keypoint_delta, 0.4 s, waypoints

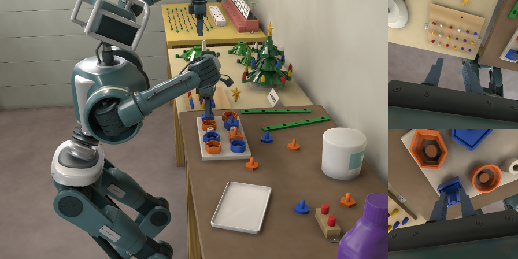R 42 805 1765, 0 100 -1, -17 -1 -99, 25. L 15 579 2084, -1 100 0, 9 0 -100, 40. Base. Camera 862, -1 45 89, 100 1 0

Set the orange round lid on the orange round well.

R509468489501499505499499496 L500500500500500500500500500 B500500500
